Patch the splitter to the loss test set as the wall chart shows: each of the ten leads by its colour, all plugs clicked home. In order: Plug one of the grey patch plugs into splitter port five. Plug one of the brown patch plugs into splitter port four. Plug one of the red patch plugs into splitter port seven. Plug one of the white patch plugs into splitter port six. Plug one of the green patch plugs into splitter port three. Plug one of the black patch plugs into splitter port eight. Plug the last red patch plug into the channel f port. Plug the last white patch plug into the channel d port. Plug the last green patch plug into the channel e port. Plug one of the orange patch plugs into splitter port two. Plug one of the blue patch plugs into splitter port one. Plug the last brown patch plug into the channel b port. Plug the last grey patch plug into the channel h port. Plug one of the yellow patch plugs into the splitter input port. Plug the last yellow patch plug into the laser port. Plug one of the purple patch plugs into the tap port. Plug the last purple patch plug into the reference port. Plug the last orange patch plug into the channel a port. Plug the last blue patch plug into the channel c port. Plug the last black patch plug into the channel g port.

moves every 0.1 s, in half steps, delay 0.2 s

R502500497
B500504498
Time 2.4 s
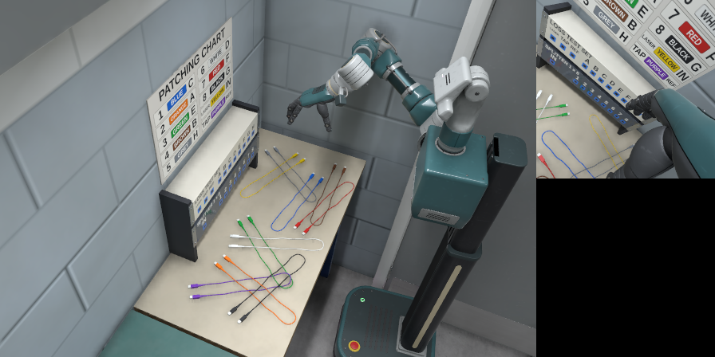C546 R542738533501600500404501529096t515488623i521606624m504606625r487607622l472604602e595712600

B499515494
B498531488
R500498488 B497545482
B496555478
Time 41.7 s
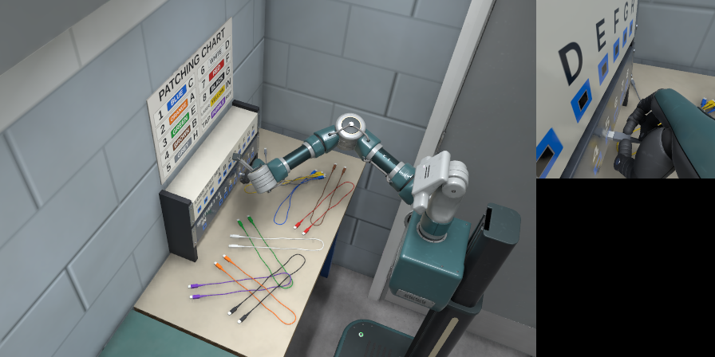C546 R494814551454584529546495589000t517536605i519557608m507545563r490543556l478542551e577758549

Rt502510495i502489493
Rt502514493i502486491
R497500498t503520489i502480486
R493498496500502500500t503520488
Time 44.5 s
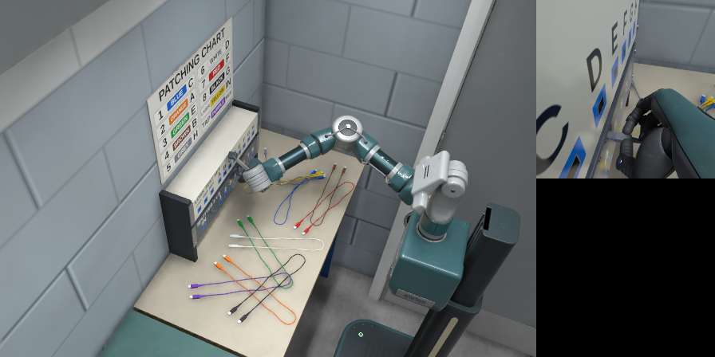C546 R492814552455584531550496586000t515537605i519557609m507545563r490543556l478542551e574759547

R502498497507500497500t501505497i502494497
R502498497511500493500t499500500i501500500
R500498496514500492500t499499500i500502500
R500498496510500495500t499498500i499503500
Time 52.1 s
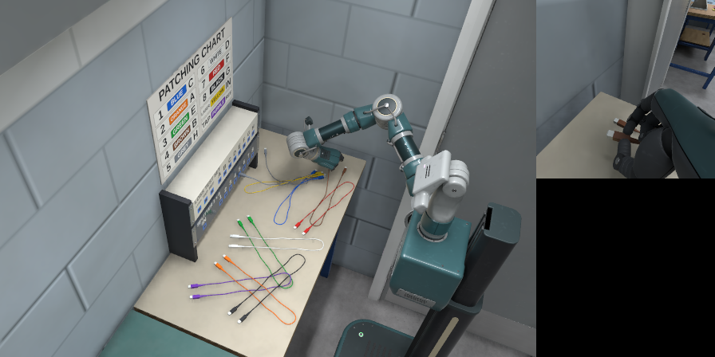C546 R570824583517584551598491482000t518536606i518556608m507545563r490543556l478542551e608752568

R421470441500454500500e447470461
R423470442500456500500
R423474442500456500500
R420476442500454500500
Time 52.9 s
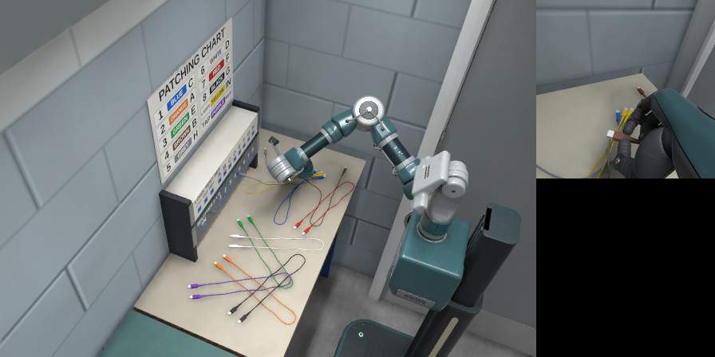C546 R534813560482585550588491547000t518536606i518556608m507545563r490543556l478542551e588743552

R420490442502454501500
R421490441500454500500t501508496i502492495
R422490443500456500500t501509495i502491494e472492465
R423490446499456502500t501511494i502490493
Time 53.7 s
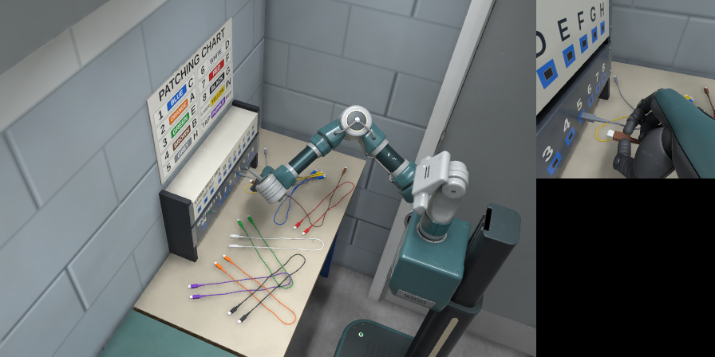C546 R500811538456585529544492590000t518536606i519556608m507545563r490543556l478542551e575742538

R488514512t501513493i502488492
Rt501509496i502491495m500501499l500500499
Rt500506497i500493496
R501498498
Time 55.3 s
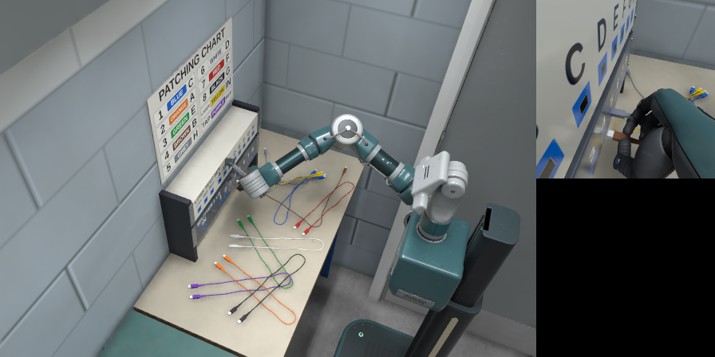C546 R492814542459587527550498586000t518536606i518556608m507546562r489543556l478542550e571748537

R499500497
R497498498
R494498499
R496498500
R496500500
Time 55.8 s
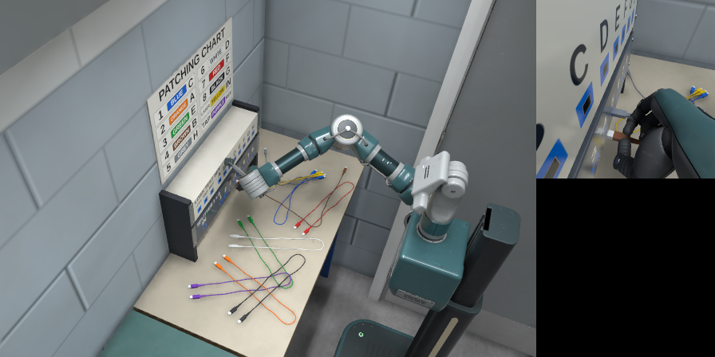C546 R491814542459587527550497586000t518536606i518556608m507546562r489543556l478542550e571748537

R496500500
hold
Rt502508497i502492496l501500501
Rt502509496i502491495m500500501
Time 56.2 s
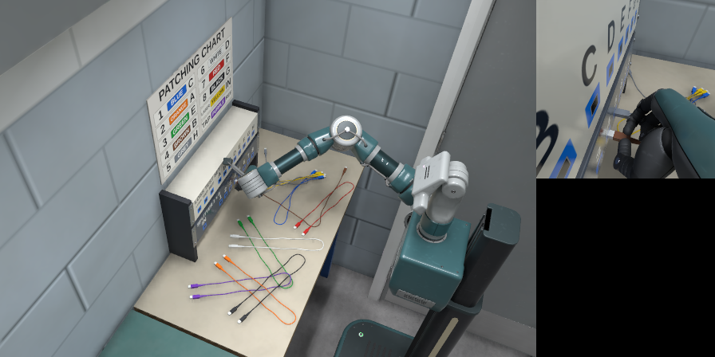C546 R490814543459587527550498586000t518536606i518556608m507546562r489543556l478542550e570749536

Rt502511495i502490494
Rt502512494i502488493
R500498500t503515491i503485490
R499498502500502500500t504521487i505480486m500499500
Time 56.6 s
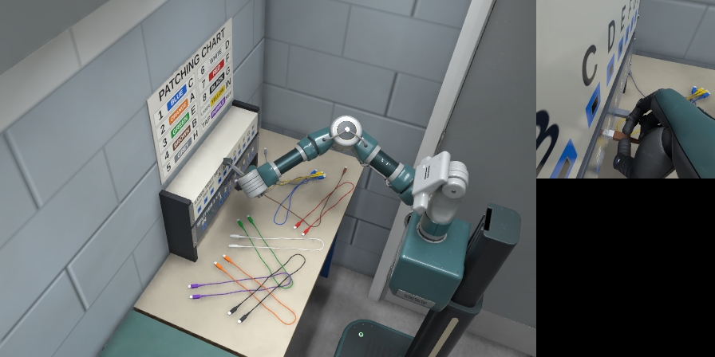C546 R490814543459587527550498586000t518536606i519556609m507546563r489543556l478542551e570749536

Rt504521486i505480485
R495500501500502500500t504522486i505479485
R495500501500504500500
R493498500
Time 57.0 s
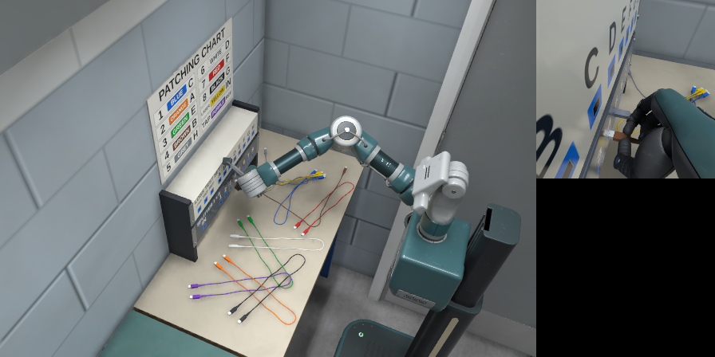C546 R490814543459587527551498586000t518536606i518556609m507545563r489543556l478542551e570749536

R493498500502504501500
R492498502
R492498502500502500500
R492498502
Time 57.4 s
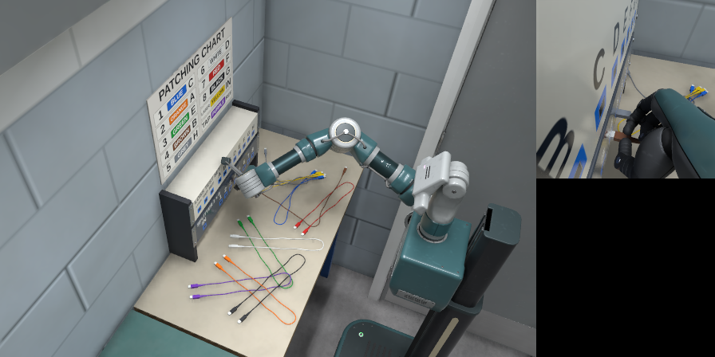C546 R490814543460587528554497584000t517537606i518556609m507545563r489543556l478542551e569750535

R489500503
R489500503
R492500502
hold
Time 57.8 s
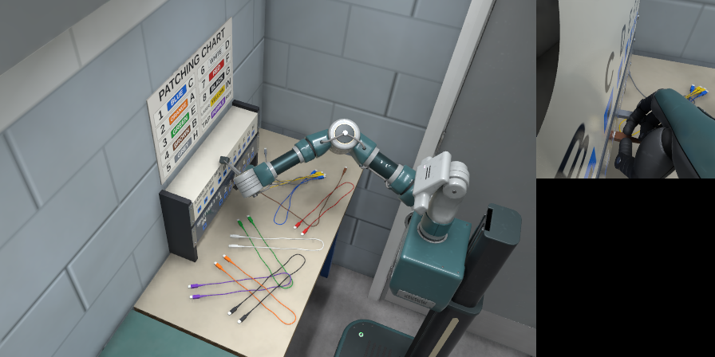C546 R488814543460587528554498584000t517537606i518557609m507545563r489543556l478542551e568751534

hold
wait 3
R497498501
R498498499
R501500498
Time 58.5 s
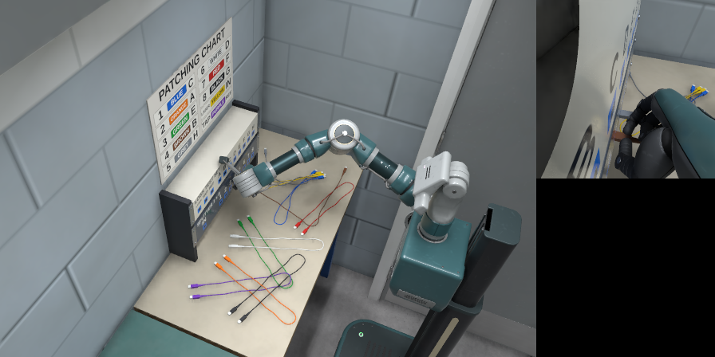C546 R488814544460587528554498584000t516537606i518557609m507545563r489543556l478542551e568751534

R504500498
hold
hold
R502500497507500497500t505516490i504483488
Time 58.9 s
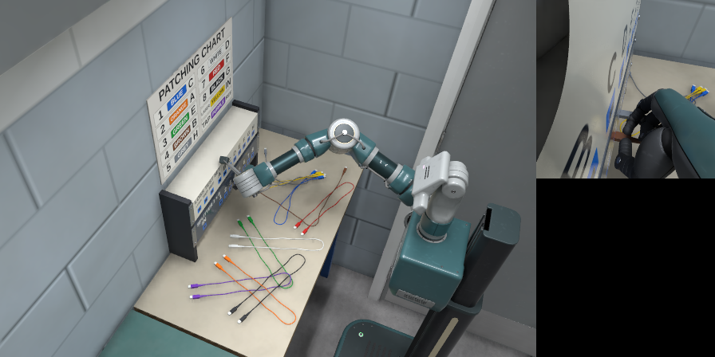C546 R488814543460587528554498584000t517537606i518557609m507545563r489543556l478542551e568750535

R501498494511500493500t501506497i501493496
R500498496512500491500t500499500i500501500
R500498496510500495500t499499500
R502498497508500495500t499498500i500502500
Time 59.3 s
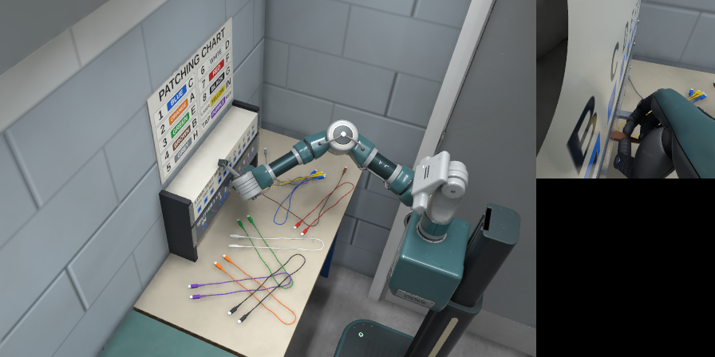C546 R489814543463587533553490584000t517536606i518557609m507545563r489543556l478542551e567751532

R502496497507500497500t500497500i500502499
R510486492t500495501i500504500
R523472486t500497500i500503500
R542464476t500499500i499503500m500499504r500499502l500499501
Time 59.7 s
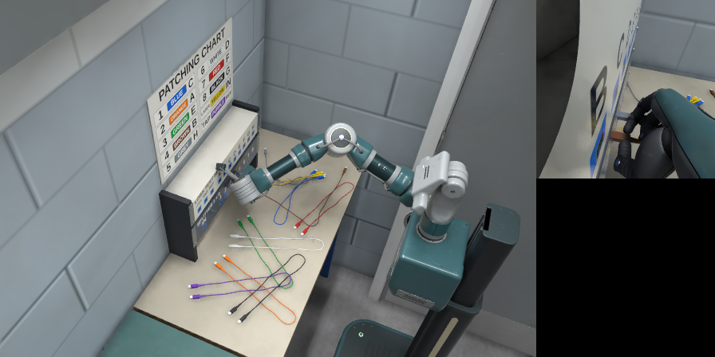C546 R489813543465586537553485584005t517533606i518560609m507545563r489543556l478542551e566750530

R559464468i500501499m500499506r500498506l500499503
R574476463i500500499m500500506r500499504l501497504
R582490461m499500506r501497504l501499505
R578500463t501500500m499500505r501498504
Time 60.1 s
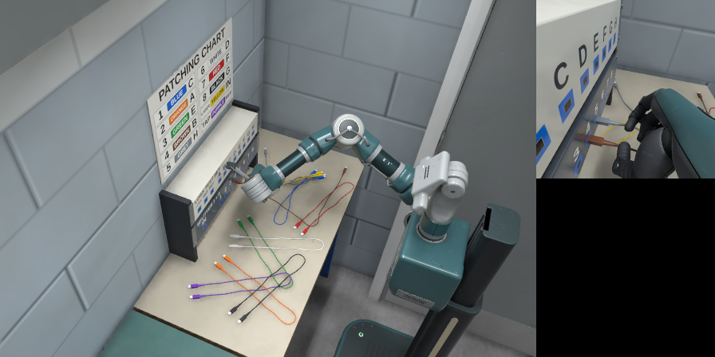C546 R501806537465586537553485584006t517532606i518563609m507544568r490542561l478540554e572742534

R568500469m500500504r500499505l500500503
R551500474m500500502e515474498
R535500481l500500502e511468486
R519500488e506480487
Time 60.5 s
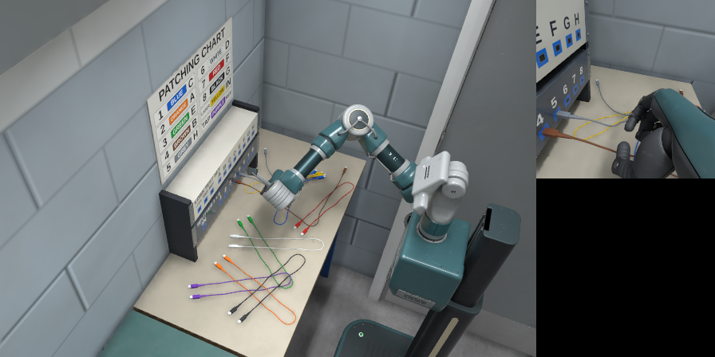C546 R515806531465586537553486584007t518532606i518563608m506544574r490540566l478539558e577737537

hold
hold
hold
B500501499
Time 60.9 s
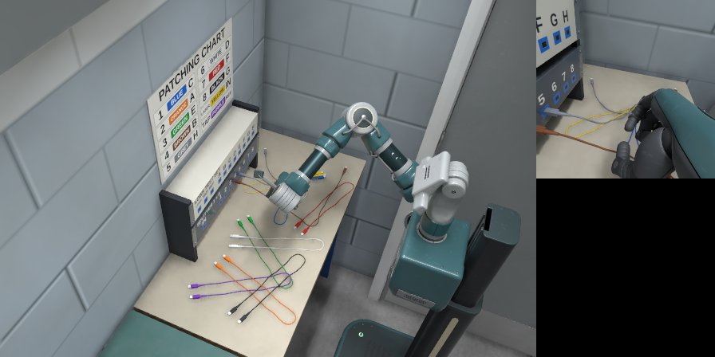C546 R517806530465586537553485583006t518532606i518563608m506543574r490540566l478539559e578734535

B498507491
B496519475
B493533457
B492544444
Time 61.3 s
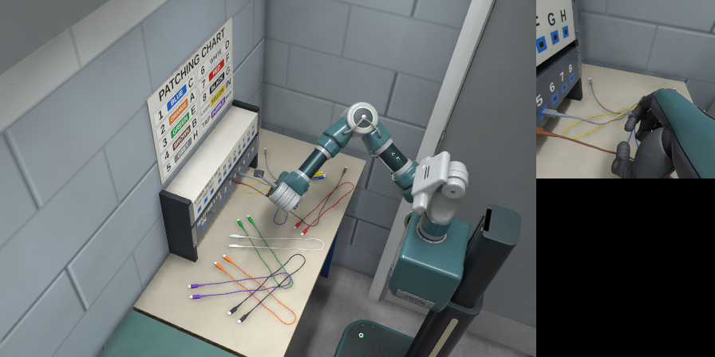C546 R518807531466586538555486583006t518532606i518563608m506543574r490540566l478539559e579735535

B490551436
B490553433
B491550435
B493544443
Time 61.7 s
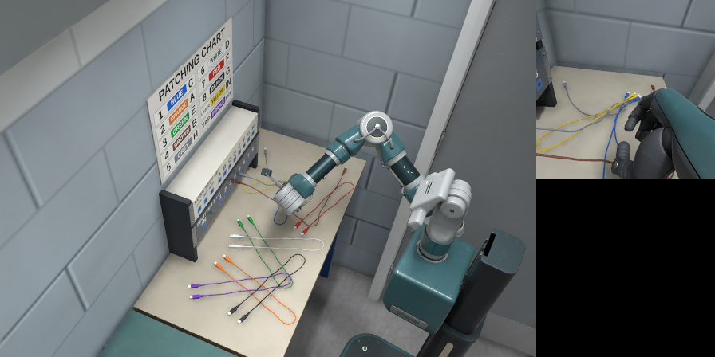C546 R529806529473586543568485572006t518532606i518563608m506543574r490540566l478539559e588734525

B494534455
B496521472
B498508489
hold
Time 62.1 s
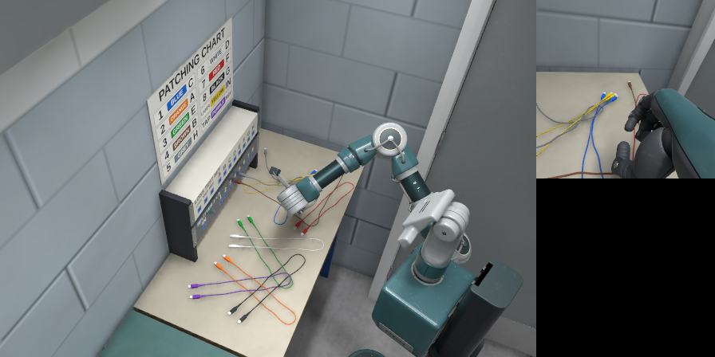C546 R538806527480586547579485560006t518532606i518563608m506543574r490540566l478539559e597735512

hold
hold
hold
hold
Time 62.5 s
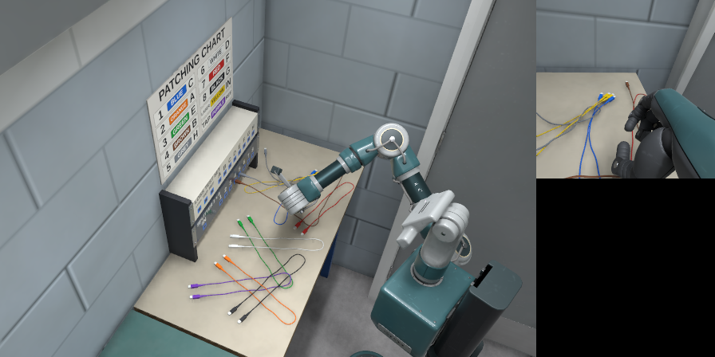C546 R539807528480586547579486560006t518532606i518563608m506543574r490540566l478539559e598735512

hold
hold
R500500496500490500500
R502504492500480500500
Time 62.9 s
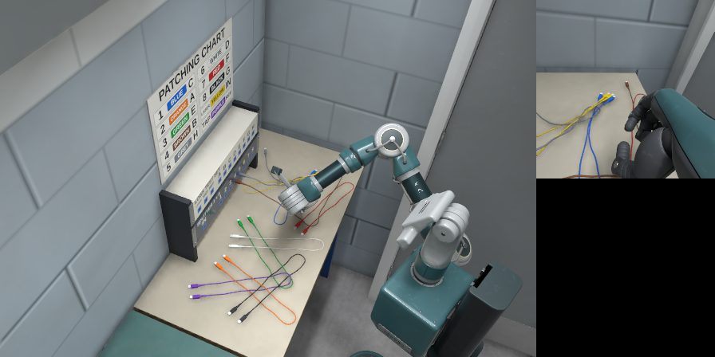C546 R539806528480586547579485560006t518532606i518563608m506543574r490540566l478539559e598735512

R508508491499470502500
R514510492499462502500
R516512493501456503500
R517514491501454503500
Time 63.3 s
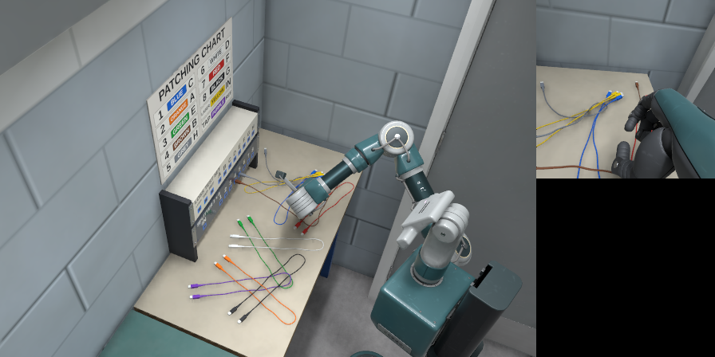C546 R540808526470586541565486575006t518532606i518563608m506543574r490540566l478539559e604733515

R515516490499452502500
R517516491499452502500e569514532
R517516491499454502500e574532540
R518514490499454502500e583548545
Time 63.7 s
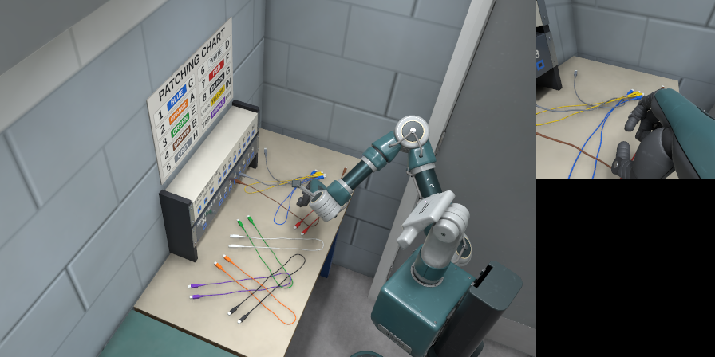C546 R542811525458586530539488591006t518532606i518563608m506543574r490540566l478539559e613733519

R517516491499454502500e589554542
R517514491501454503500e592562537
R515514490501454503500e596564530
R515514490499454502500e601566522
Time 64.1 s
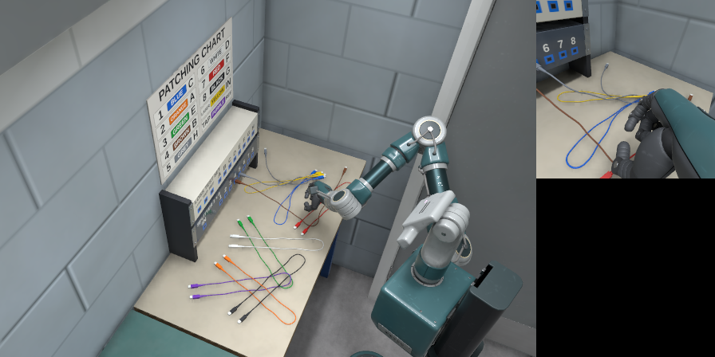C546 R546815522449585511502489599006t518532606i518563608m506543574r490540566l478539559e635745529

R517516491500454500500e599574513
R517516491499454502500e600576504
R516516493497454501500e594566496
R516516493497452501500e583558487
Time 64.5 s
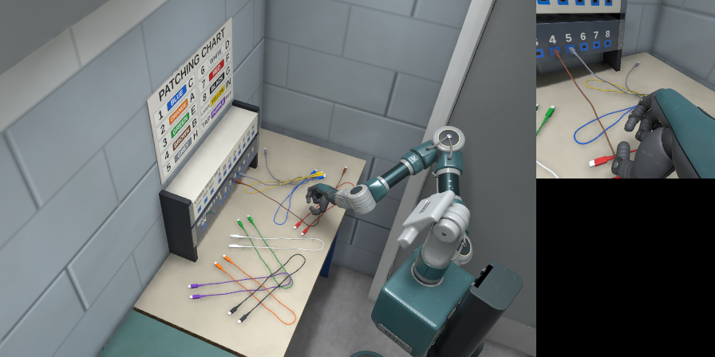C546 R549819520448585492469489594006t518532606i518563608m506543574r490540566l478539559e655759532

R514516492498452499500
R514518492498454499500
R511534493499462502500e539534489
R509550496499472502500
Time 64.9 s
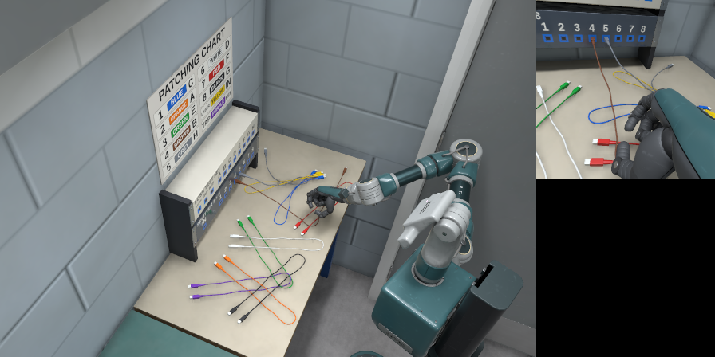C546 R553822518454585474438491578006t518532606i518563608m506543574r490540566l478539559e669767529

R507552497498484499500
R500540496
R499524495
R499508497
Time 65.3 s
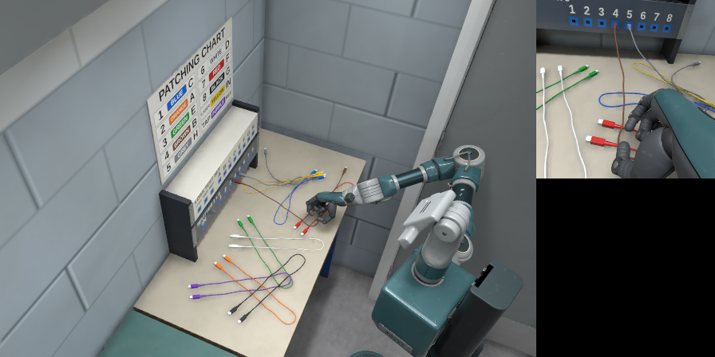C546 R554831517458585467428491569006t518532606i518563608m506543574r490540566l478539559e672772529

hold
hold
R487506487499492502500
R473514479499486502500
R464522474500484500500e465514516
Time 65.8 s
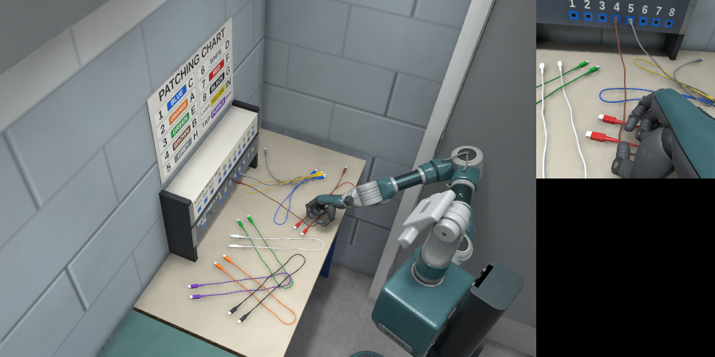C546 R554833517458585467428492569006t518532606i518563608m506543574r490540566l478539559e671773529

R467526473502484501500e461516514
R479528480499488502500
R490524489499494502500
R499514495
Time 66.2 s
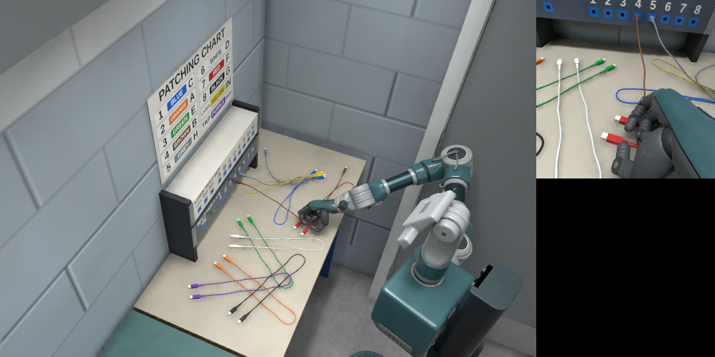C546 R548838513461584462421491561006t518532606i518563608m506543574r490540566l478539559e663775532

R500504496
R500504496501500498500
Ri500499499
hold
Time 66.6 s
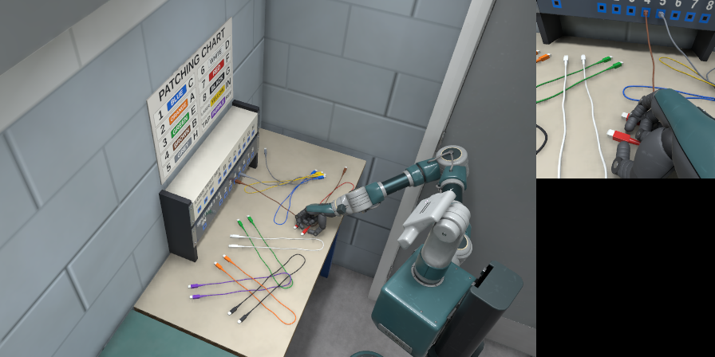C546 R547841512461584461420490559006t518532606i518563608m506543574r490540566l478539559e661776533

Rt500502500i500497500
Rt500505500i500496500
hold
Ri500495500
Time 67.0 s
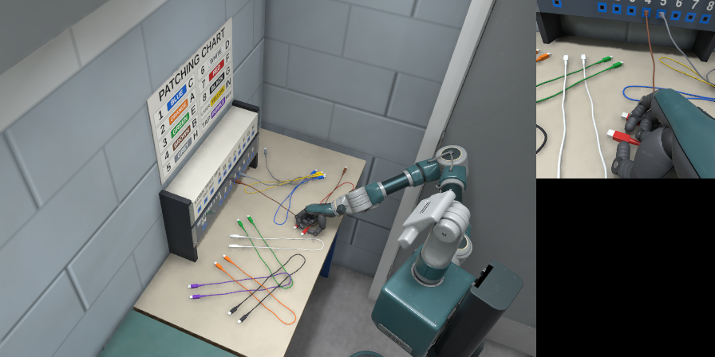C546 R546841512462584461420490559005t518533606i518561608m506543574r490540566l478539559e661776533

R502502497
Rt500497500i500501500
Rt500500498i500499498r500500499
Rt501504497i501496497m500500497r500500497l501500498
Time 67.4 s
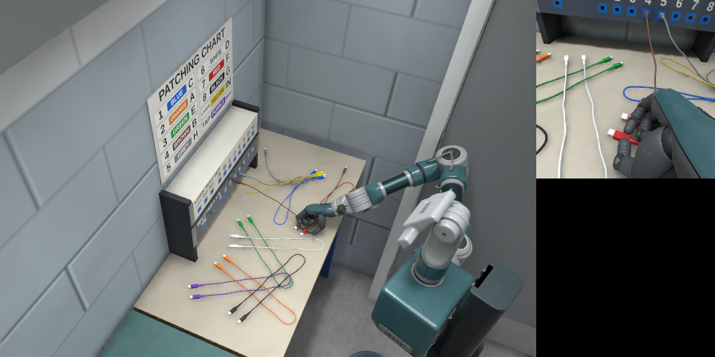C546 R546840511462584461420490559000t518536607i518558608m506543574r490540566l478539559e661776533

R499502497t501507496i501493497
Rt501506497i501494498m500500497r500500497l501500497
Rt500507497i501494498m500500497r500500497
Rm500500497l501500498
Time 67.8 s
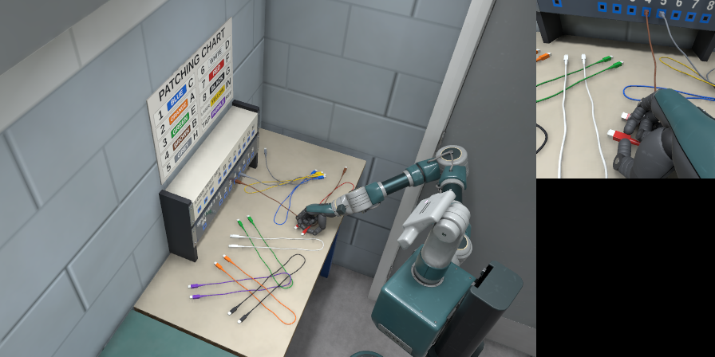C546 R547841511462584461420491559000t518536605i519557606m506544571r490540564l479540558e661776533

Rm500500497r500500497l500500498
Rm500500497l500500498
R501498498
R508494495500496500500m500500497r500501497l500501498
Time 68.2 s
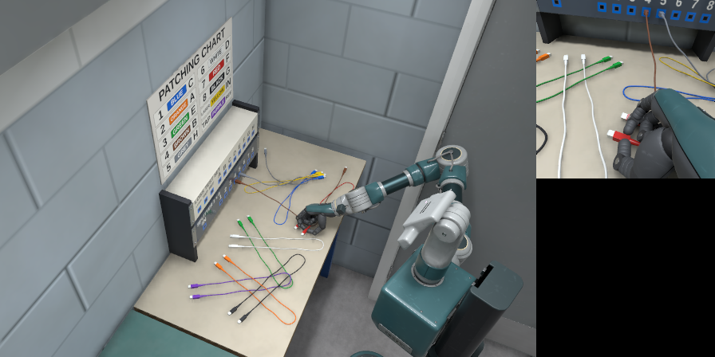C546 R547841512462584461420491559000t518535606i519557607m506544567r490540560l479540555e661776533

R513490494500492500500t501505497i501496498m500500497l500501498
R516496493500492500500t500503499i500498499m500501498
R514508492500494500500t500502499m500501500r500502499l500501499
R508510495500496500500m500500502r500502500l500500501
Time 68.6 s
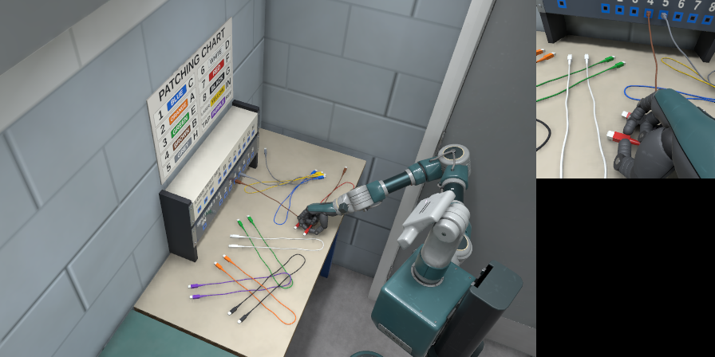C546 R549840511464584460417491555000t518536606i519557607m506544564r490541557l478541552e663774532

R502504497r500501501
hold
Rt501503499i501497499
Rt501504498m500501499r499501499l501501499
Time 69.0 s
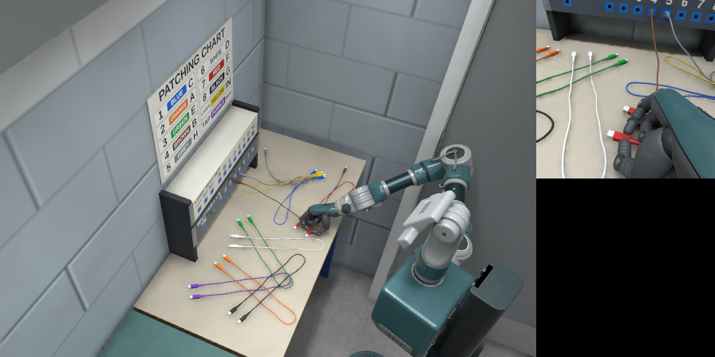C546 R550841510464584459416491554000t517536606i519557607m506544565r490542558l478541553e664774532

Rl500501499
Rt500501499i500499499r500500499
Rt499500500i499500500m500499501r501499501l500499501
Rt499498500i499501500l500499501
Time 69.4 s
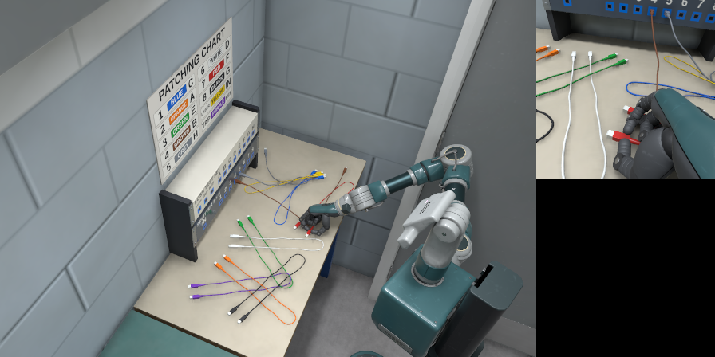C546 R550841511464584459416491554000t518536606i519557607m506545564r490543557l478542552e664774532

Rt500497500i500502500
Ri500502500
Rt500499500
R499500497
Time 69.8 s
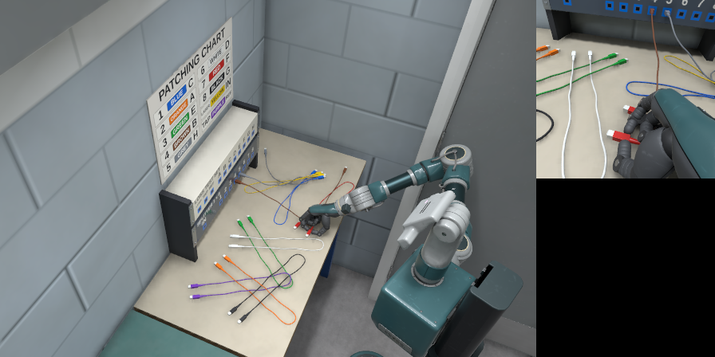C546 R550841511465584459416491554003t517534605i519559607m506544565r491542558l478541553e664774532

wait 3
Rt500500501
R499502497
hold
hold
Rt499501501i499500501m500500508r499499508l501498507
Rt499504501i500496501m500500509
Rl501499505
Ri501495500r500500502
